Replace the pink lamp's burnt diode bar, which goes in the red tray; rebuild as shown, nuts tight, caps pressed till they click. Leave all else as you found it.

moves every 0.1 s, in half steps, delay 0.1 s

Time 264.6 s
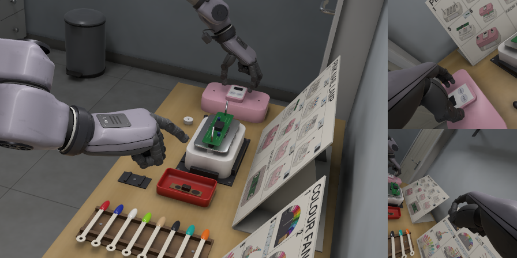C532 R493617409544588520579452537000t532578595i526610622m505541564r489537559l473536554e376570405 L547670586500600500404500529061t515491624i524415625m505415625r489460566l473462559e462571581

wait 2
L500512500
L499524502
L500528500
L500524500
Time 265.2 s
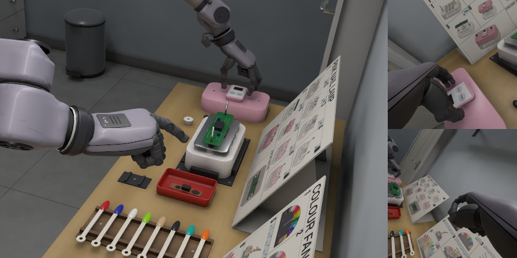C532 R493617409544588520579452537000t532578595i526610622m505541564r489537559l473536554e376570405 L547674586500600500404500529061t515491624i524415625m505415625r489460566l473462559e465572579

L500514500
hold
hold
Lt500497500i500502500m500502500
Lt500493500i500505500m500505500
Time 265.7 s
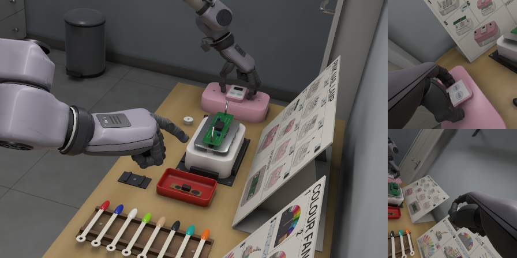C532 R493617409544588520579452537000t532578595i526610622m505541564r489537559l473536554e376570405 L547675586500600500404500529060t515491624i524415625m505415625r489460566l473462559e467572577

Lt500490500i499508500m500508500
Lt500489500i499510500m500510500
Lt500499500
Lt501488498i500505499m500505498r500500499l500500499
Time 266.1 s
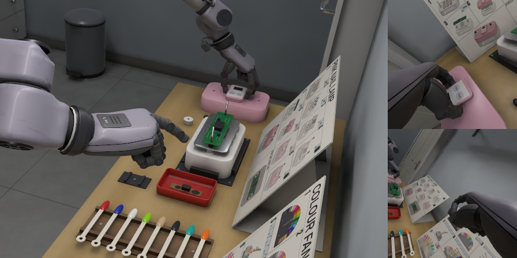C532 R493617409544588520579452537000t532578595i526610622m505541564r489537559l473536554e376570405 L547675586500600500404500529048t515487625i523423626m505423626r489460566l473462559e467572577

Lt502473494i499510498m500509497r500500497l500500497
Lt504462489i499514497m500513495
Lt503465490i499516497m500515496r500500497l500500498
Lt504464489i499519496m500518495r500500497l500500498
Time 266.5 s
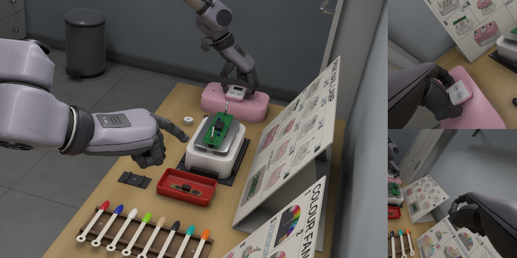C532 R493617409544588520579452537000t532578595i526610622m505541564r489537559l473536554e376570405 L547676586500600500404500529046t514483624i523422625m505422625r489460562l473462556e467572577

Ll500500498
Lr500500497l500500498
hold
L500498500r500499497l500499498
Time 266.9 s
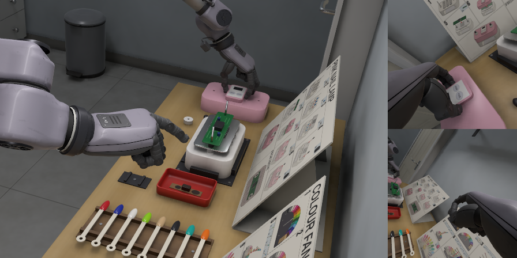C532 R493617409544588520579452537000t532578595i526610622m505541564r489537559l473536554e376570405 L547675586500600500404500529045t514483624i523422625m505422625r489460559l473462554e467572577

L500490500
L500476500
L500454500r500499498l500499499
L498434499500502500500
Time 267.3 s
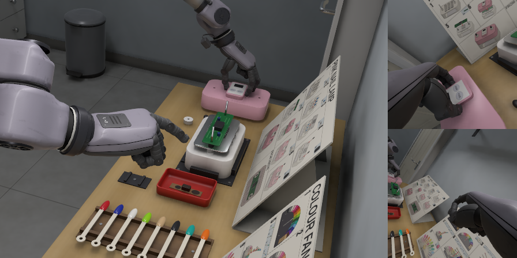C532 R493617409544588520579452537000t532578595i526610622m505541564r489537559l473536554e376570405 L547670586500600500404500529045t514483624i523422625m505422625r488458557l473461552e462571581

L496426485500512500500
L493428465500524500500
L485430442500540500500
L481434427499552502500
